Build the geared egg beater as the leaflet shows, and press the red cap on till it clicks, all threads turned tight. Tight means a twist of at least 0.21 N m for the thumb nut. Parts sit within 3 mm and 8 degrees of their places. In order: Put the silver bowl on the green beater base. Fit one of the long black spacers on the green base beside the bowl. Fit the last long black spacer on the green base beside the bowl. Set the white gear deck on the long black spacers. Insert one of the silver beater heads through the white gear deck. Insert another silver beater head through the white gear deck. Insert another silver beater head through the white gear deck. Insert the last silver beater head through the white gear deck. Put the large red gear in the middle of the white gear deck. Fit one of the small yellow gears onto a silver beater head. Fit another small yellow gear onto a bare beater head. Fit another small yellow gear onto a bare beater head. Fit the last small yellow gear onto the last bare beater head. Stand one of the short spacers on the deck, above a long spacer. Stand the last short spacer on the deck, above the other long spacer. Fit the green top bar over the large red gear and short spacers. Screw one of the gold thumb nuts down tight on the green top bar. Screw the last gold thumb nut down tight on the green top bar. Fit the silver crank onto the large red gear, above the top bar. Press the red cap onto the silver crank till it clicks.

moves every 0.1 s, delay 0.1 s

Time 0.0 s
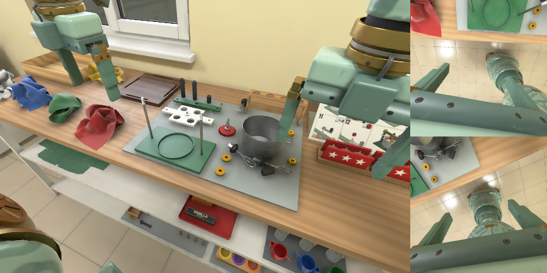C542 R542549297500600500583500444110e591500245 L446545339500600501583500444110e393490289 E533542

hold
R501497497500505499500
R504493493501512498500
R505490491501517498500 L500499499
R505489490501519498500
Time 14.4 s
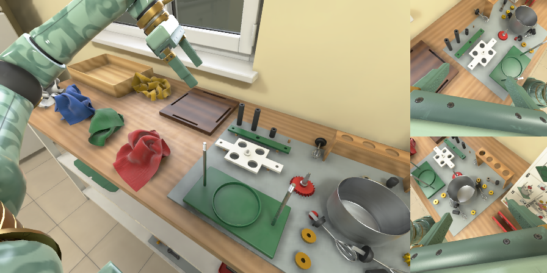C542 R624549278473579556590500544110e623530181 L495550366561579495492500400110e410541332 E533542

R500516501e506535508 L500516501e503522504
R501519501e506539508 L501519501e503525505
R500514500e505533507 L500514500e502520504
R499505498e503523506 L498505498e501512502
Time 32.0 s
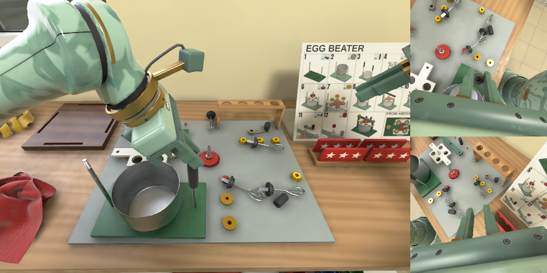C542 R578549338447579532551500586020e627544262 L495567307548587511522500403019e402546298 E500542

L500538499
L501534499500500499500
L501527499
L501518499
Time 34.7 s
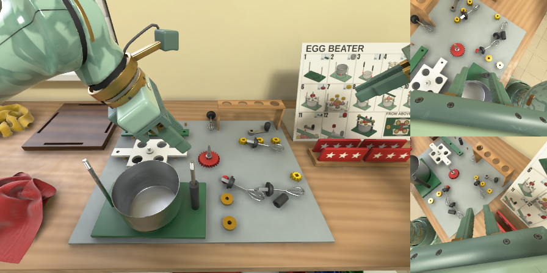C542 R578549338447579532551500586020e627545262 L485558321548585521540500408042e395541294 E500542

L467492540502483498500
L467494541502483498500
L466496541502483498500
L467499540502483498500
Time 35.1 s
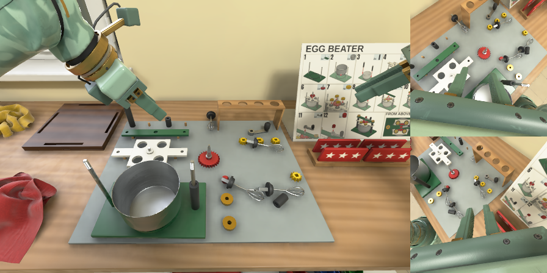C542 R578550338447579532551500586020e627545262 L471555339544583535562500422042e390542290 E500542

L467503539502482498500
L468510538503482498500
L469516538503482499500
L470522536503482499500
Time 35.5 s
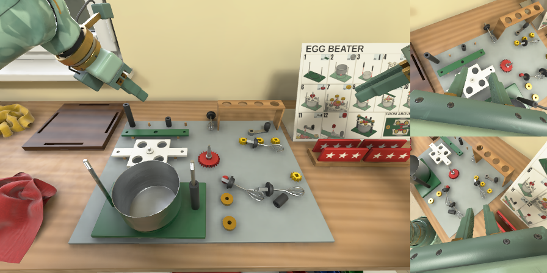C542 R578550338447579532551500586020e627545262 L456558356535581547580500441042e388545289 E500542

L471526534503483499500
L472529533503483499500
L473530532503483499500
L474531531504483499500
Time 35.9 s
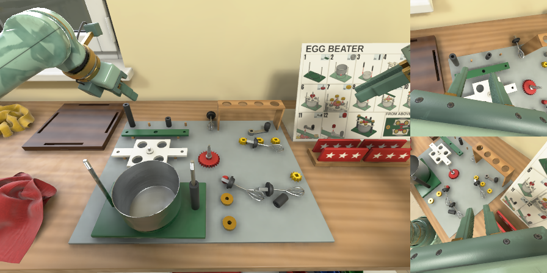C542 R578550338447579532551500586020e627545262 L444569372523579557593500463042e388551288 E500542

L475529529503484499500
L485518517502490500500
L496506505
hold
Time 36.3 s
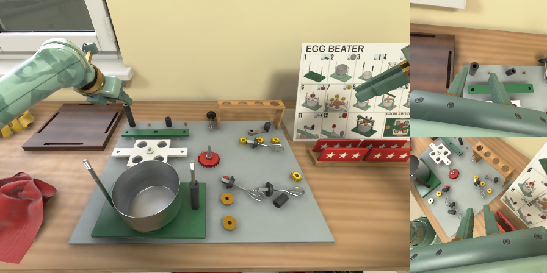C542 R578550338447579532551500586020e627545262 L435579381512577563598500481042e390555289 E500542

hold
hold
hold
L498508507500500499500
L497517514
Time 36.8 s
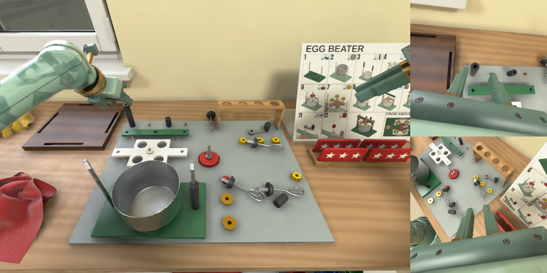C542 R578550338447579532551500586020e627545262 L435579382512576563598500481042e391555289 E500542

L498519515
L501516513
L501511509
L501506505
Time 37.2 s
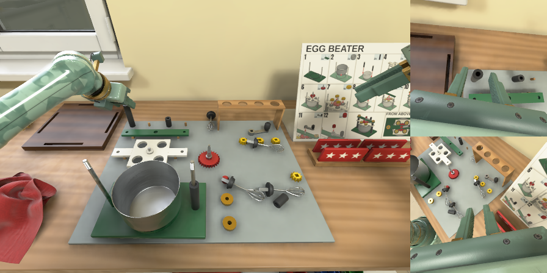C542 R578550338447579532551500586020e627545262 L435587388513576563598499481042e395558291 E500542

L500502502
hold
hold
L500499499500500500460
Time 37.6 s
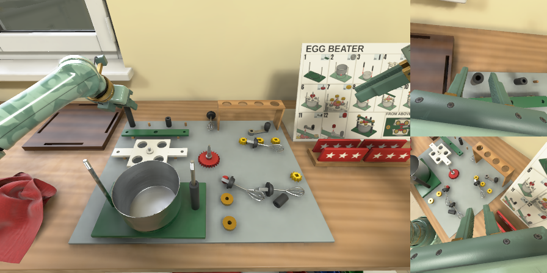C542 R578550338447579532551500586020e627545262 L435589389513576563598500481042e395559292 E500542

L500499500500500500460
L500499500500500500475
hold
hold
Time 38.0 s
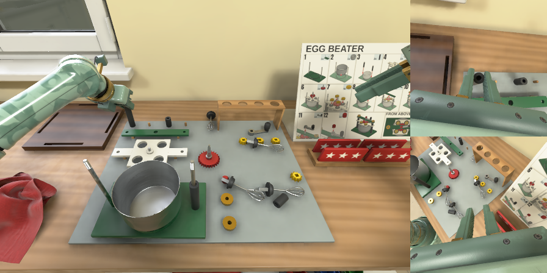C542 R578550338447579532551500586020e627545262 L435588389513576563598500481019e395559292 E500542

hold
L500490499
L500480496500501500500
L502474484500505500500
L503472470500510500500
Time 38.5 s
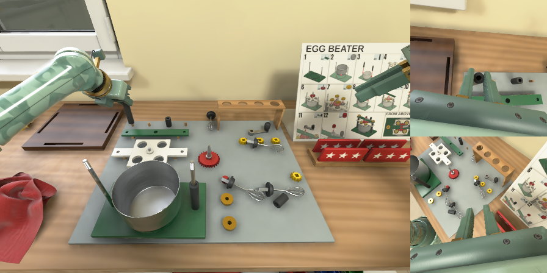C542 R578550338447579532551500586020e627545262 L435582386515576563598500478019e393556291 E500542

L503471460500513500500
L504472454499515500500
L505472451499516500500
L505473451499517500500
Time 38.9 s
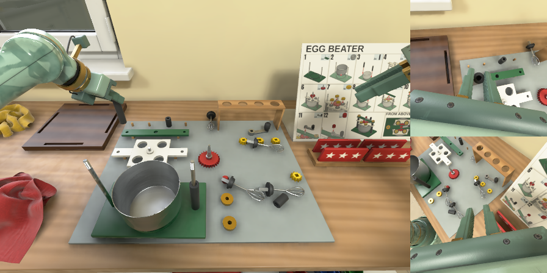C542 R578550338447579532551500586020e627545262 L437569368527576559591500458019e381552282 E500542

L505473451499517500500
L505472451499517500500
L505472451499516500500
L505472450499516500500
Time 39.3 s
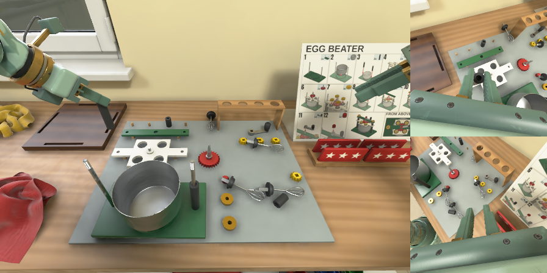C542 R578550338447579532551500586020e627545262 L439557347540576551578500438019e373547272 E500542

L505471450499517500500
L505472450499517500500
L504472451499517500500
L504473452499516500500
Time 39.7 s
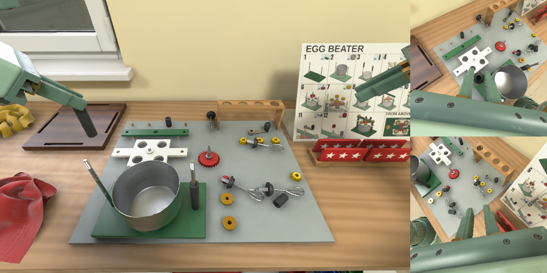C542 R578550338447579532551500586020e627545262 L441545326551576540561500421019e367541263 E500542

L504482457499514500500
L503493465500512500500
L502498480500507499500
L501499493
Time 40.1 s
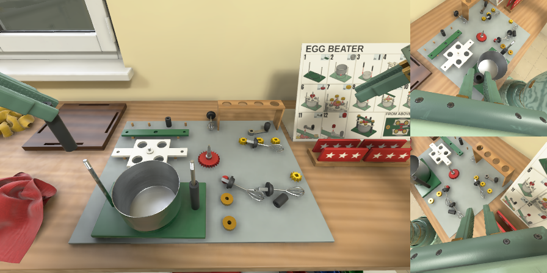C542 R578550338447579532551500586020e627545263 L442540312557576531548501412019e364539257 E500542

hold
hold
L506503497
L511505495499500500500
